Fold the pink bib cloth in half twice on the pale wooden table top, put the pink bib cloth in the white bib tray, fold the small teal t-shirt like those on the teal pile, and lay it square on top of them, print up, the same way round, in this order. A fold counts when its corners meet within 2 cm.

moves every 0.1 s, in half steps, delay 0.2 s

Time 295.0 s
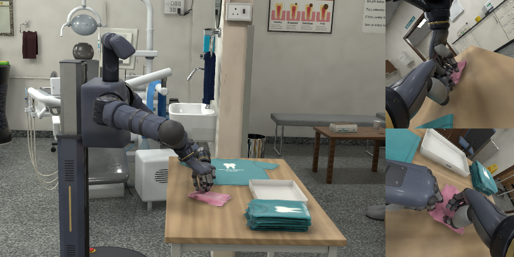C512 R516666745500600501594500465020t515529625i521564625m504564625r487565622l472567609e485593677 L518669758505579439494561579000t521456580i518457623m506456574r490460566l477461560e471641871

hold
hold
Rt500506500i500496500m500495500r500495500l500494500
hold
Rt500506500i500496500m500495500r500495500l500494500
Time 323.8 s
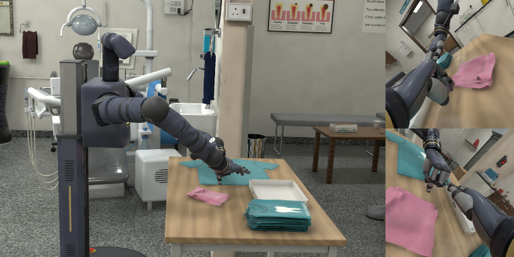C512 R543656731518595525555469577000t555590585i519607623m504601625r484615617l462610597e471570664 L536661755508586451486550585000t521456580i518454624m506456574r490460566l477461560e486628864

Rt480476494i501485497m501493478l509478461
Rt491489497i500495499m501499493l504497481
Rt496497498r500500494l502500493
R499500502501498498500t498498499r500501495e494512493
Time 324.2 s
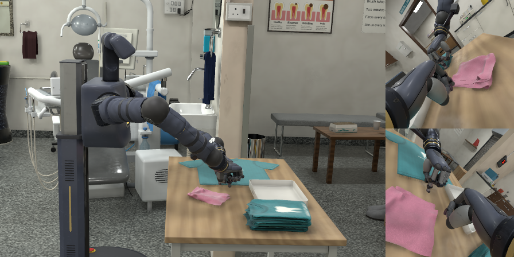C512 R543656731518595525555469577000t526547583i517551626m506544576r490540572l477539564e471570664 L536661755508586451486550585000t521456580i518454624m506456574r490460566l477461560e486628864

R499502502503496497500i499500500m500500499l500500499 L499500497
R499504502508494497500t497499498i500500501 L500502496497502501500
R499504502511492494500 L501502492496502500500
R499508502514490493500 L501504492496502498500
